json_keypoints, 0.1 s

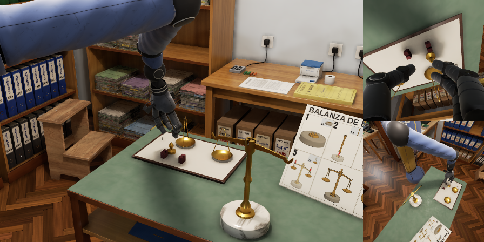R 916 -140 980, 27 -3 -96, 24 97 4, 36, tips 0 -30 176, 15 29 178, -15 29 178. Base. Camera -166 -1076 1670, 71 57 -41, 63 -78 0
{"arm": {"points": [884.4, -136.7, 1095.6, 909.7, -166.9, 978.9, 923.2, -112.9, 981.1], "thumb": [0.0, -29.6, 176.0], "index": [15.2, 28.5, 177.8], "middle": [-15.2, 28.6, 177.7]}, "base": [0.0, 0.0, 0.000]}

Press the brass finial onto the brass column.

{"arm": {"points": [895.3, -113.7, 1065.8, 927.0, -145.5, 951.1, 934.7, -90.6, 951.4], "thumb": [0.0, -29.7, 176.0], "index": [15.2, 27.9, 177.7], "middle": [-15.2, 28.7, 177.6]}}
